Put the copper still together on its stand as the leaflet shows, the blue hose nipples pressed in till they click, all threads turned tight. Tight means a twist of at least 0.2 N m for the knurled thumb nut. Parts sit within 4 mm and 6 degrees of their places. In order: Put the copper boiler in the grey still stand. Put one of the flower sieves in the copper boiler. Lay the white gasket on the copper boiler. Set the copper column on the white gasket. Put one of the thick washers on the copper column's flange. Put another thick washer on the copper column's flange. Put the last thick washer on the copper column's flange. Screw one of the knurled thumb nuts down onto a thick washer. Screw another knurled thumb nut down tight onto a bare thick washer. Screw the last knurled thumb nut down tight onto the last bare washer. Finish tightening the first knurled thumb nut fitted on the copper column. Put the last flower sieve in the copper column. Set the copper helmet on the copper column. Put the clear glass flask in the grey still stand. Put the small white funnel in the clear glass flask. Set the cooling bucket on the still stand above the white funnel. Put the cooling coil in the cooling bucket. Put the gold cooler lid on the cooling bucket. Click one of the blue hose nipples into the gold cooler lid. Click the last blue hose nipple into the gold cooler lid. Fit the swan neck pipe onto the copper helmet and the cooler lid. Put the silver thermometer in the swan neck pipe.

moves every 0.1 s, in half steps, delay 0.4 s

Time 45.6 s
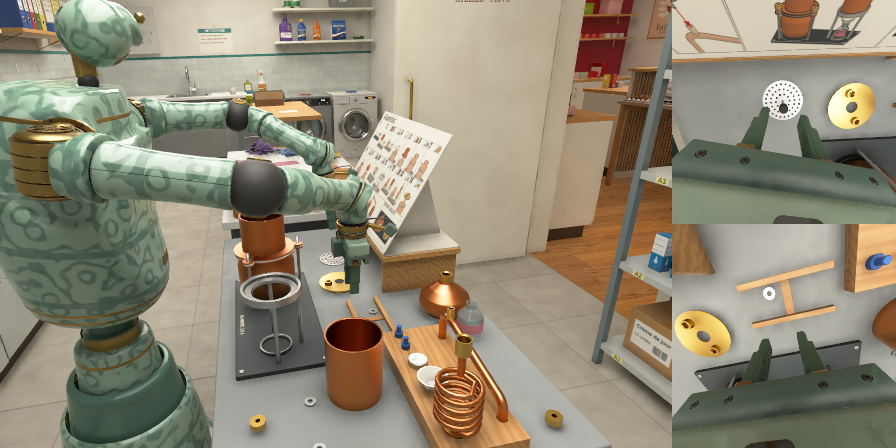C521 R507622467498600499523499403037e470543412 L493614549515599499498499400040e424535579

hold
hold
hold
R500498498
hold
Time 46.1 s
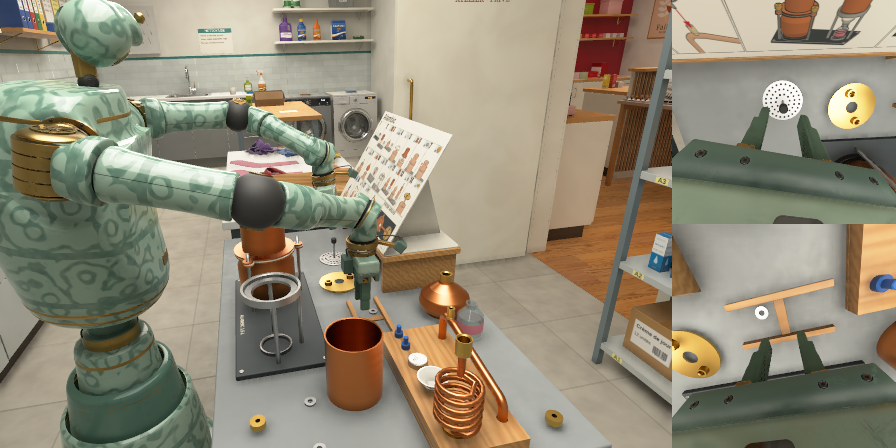C521 R512630465499600499523499403037e468549415 L493614549515599499498499400040e424535579

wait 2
R507506509503500496497
R515512521503500492500
R523520532502500488495
R526524537502500486493
R524522535504500489500
R518516525504500490500
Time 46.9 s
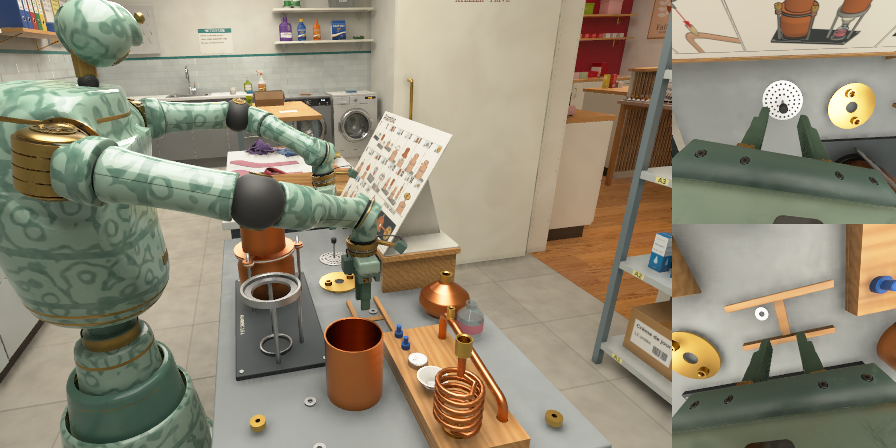C521 R513630466501600500523499403034e468550415 L493614549515599499498499400040e424535579

R512508514
R503502505501500496500
hold
hold
hold
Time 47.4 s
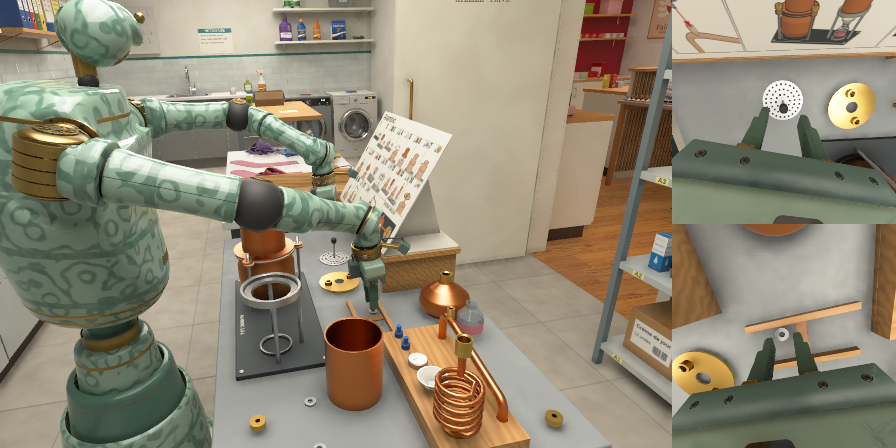C521 R519636474509600502523500403027e466554425 L493614549515599499498499400040e424535579

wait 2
R500508500
R500518500498500502500
R498524502
R498520502
R500512500
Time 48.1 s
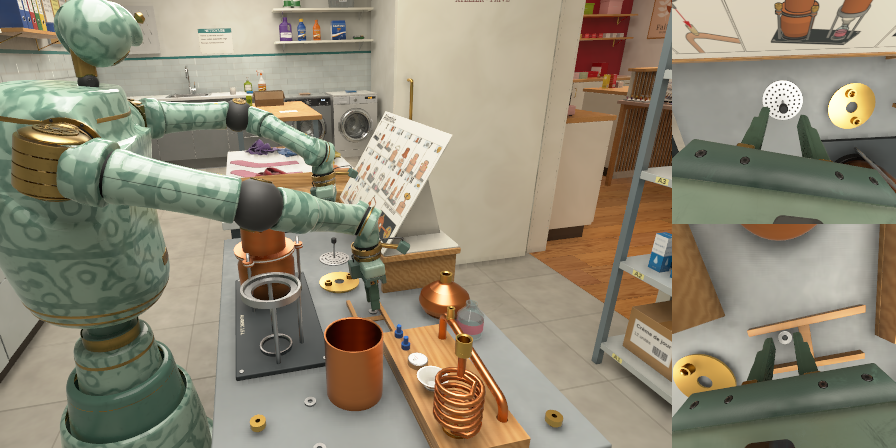C521 R519636474511599502523500403027e466555426 L493614549515599499498499400040e424535579

R500506498500500498474
hold
hold
hold
hold
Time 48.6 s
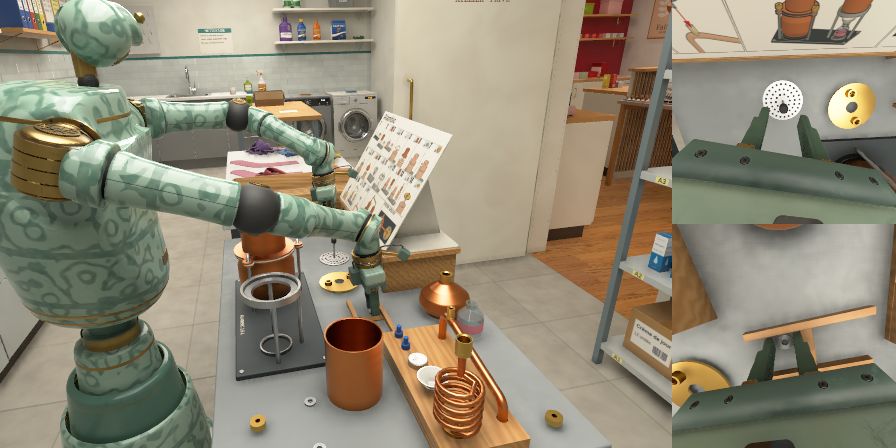C521 R519641474510599501523499403026e463558430 L493614549515599499498499400040e424535579

hold
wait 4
R498484498
R496464497
R487438492500496502500e523452451
R477422482500490502500
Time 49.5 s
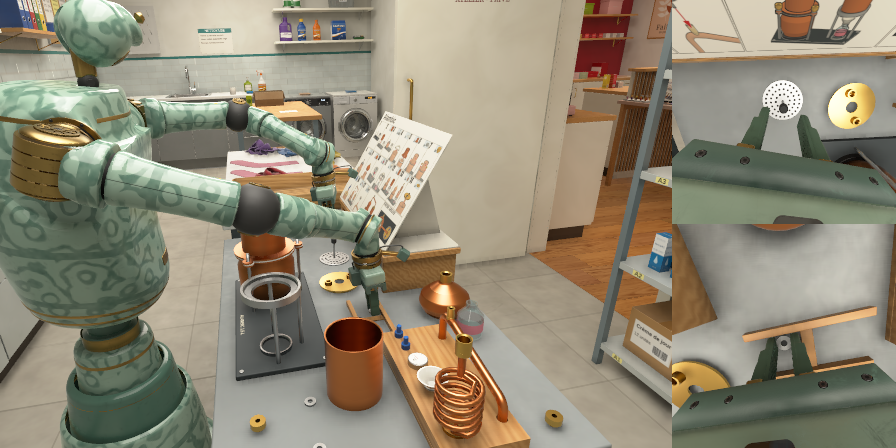C521 R520641474511599502523499403019e464558430 L493614549515599499498499400040e424535579

R461418465500484502500
R447422454499478504500
R436424450499472504500
R431424454499470504500
R428424459499470504500
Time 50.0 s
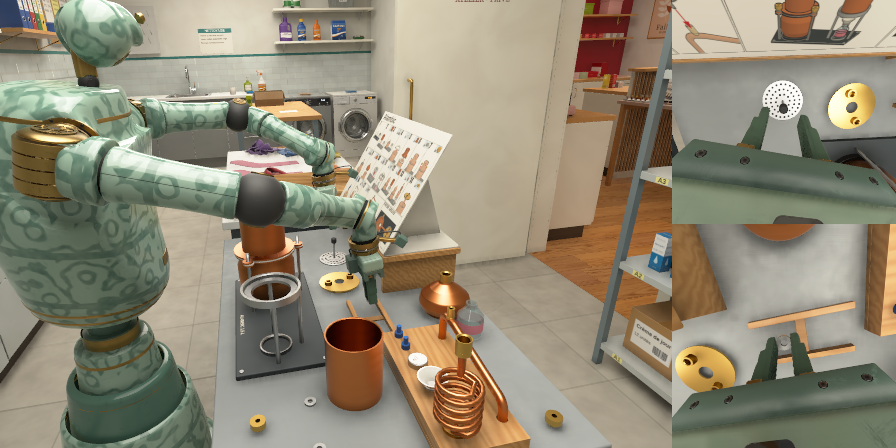C521 R517630472511599501526498404019e468549420 L493614549515599498498499400040e424535579

R425424465497470504500
R424426473498468502500e487446447
R418426480498466502500
R415432489499464504500
R411440499499464504500
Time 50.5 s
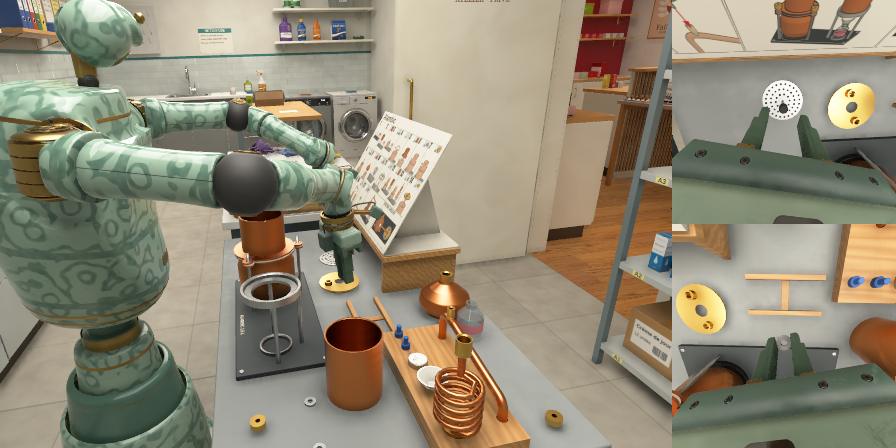C521 R501610461509599504548499412019e469536395 L493614549515599499498499400040e424535579

R409460511500462502500
R409482521500462502500
R407500533500462502500
R407510543500462502500
R412516552500464500500
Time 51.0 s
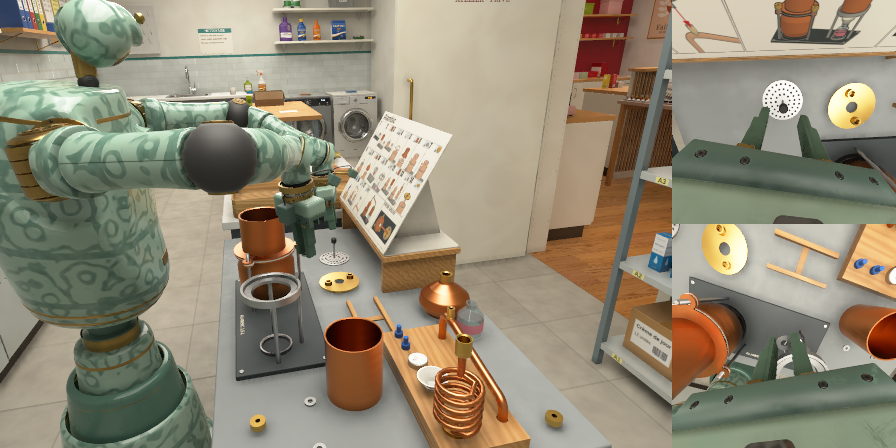C521 R480592457507600506572499431019e465524384 L493614549515599499498499400040e424535579

R420518553502468500500
R438514544502476500500
R456508531502482500500
R479504517
hold
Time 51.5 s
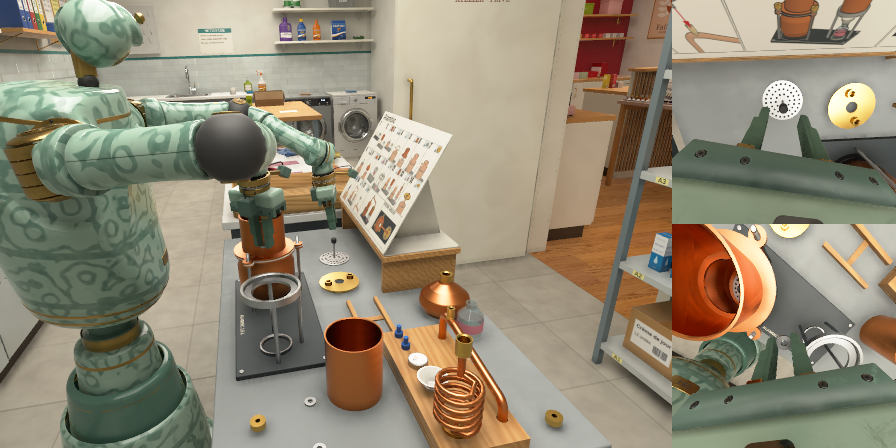C521 R457592466505600508591499458019e468523393 L493614549515599499498499400040e424535579

hold
hold
hold
hold
hold
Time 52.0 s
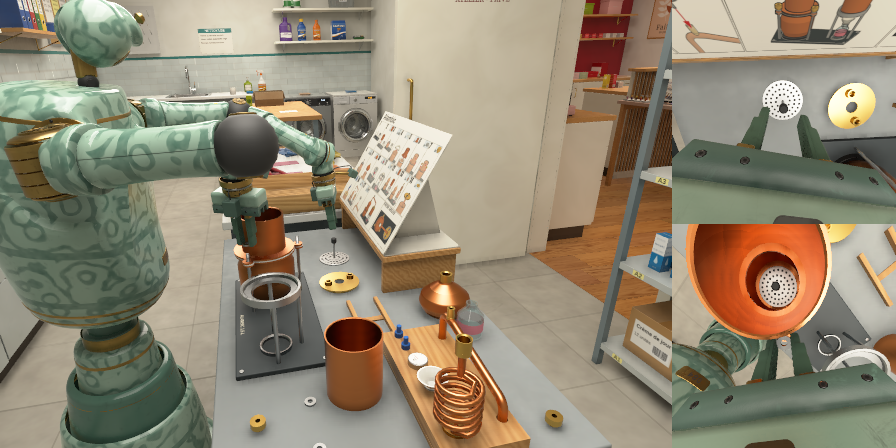C521 R448594473503600509596499471019e470525402 L493614549515599499498499400040e424535579

R496510497
R495518493502500500500
R497520495
R500516498
R500514500
R498512500500500498500
R498514498
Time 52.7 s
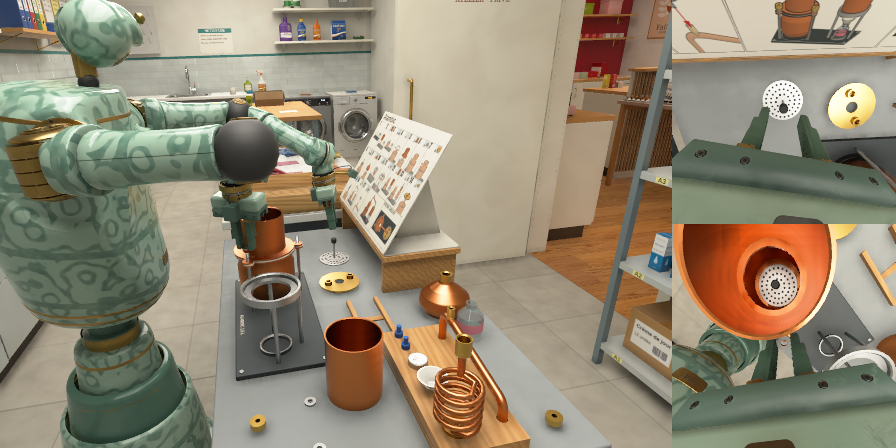C521 R447597473503599510596500471019e470526401 L493614549515599499498499400040e424535579

R498518498
R500518500
R500516500
R498510500
R498504500
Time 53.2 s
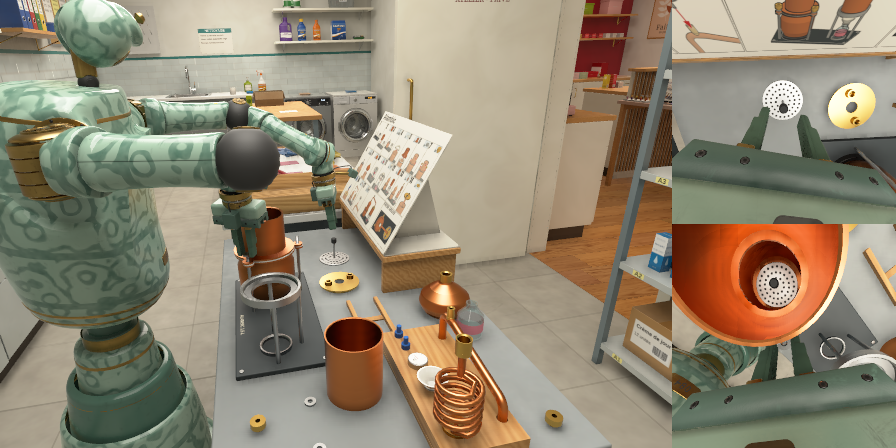C521 R447601472504599510596499471019e470529401 L493614549515599499498499400040e424535579

hold
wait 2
R500498500500500500510
hold
hold
R498500500
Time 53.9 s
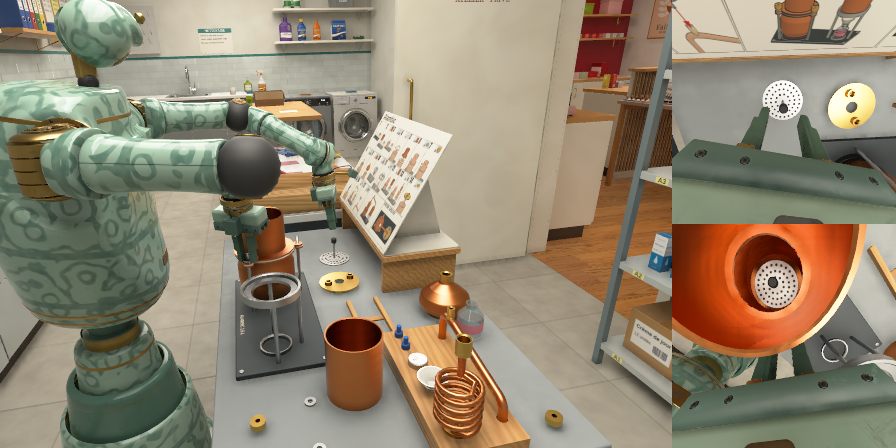C521 R447604472504599510596499471019e470532401 L493614549515599499498499400040e424535579

R498488498
R498468498
R504448490500502500500
R510436475500508502500
R523438451497516504500
R536452423497524506500
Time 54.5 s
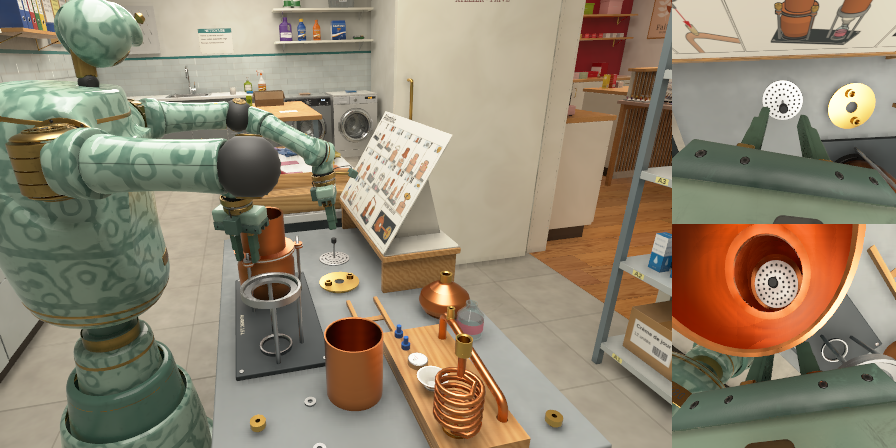C521 R447603472504599510596499471029e470531401 L493614549515599499498499400040e424535579

R545470404497528508500
R546480396497530508500
R549486395495532507503
R549488393493534507500
R549492393493534507500
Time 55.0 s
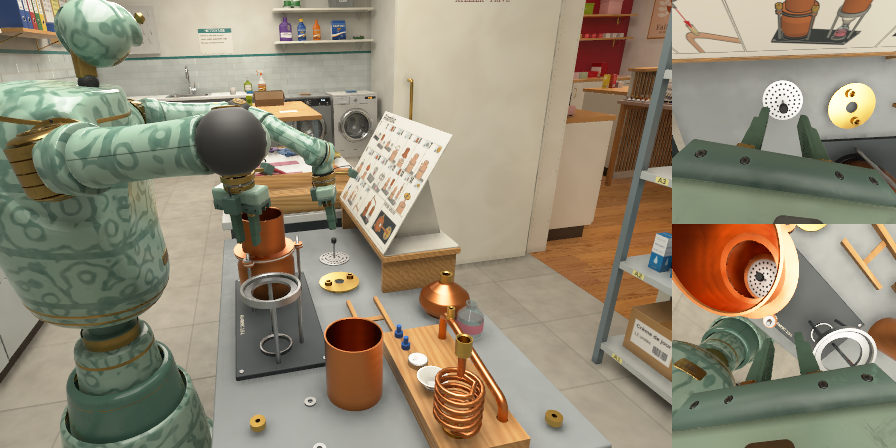C521 R452589463503600509592501461029e466521389 L493614549515599498498499400040e424535579

R549498393493532505500
R549506391493532505503
R549518393493532505500
R546538400493530505500
R540558410493528505500
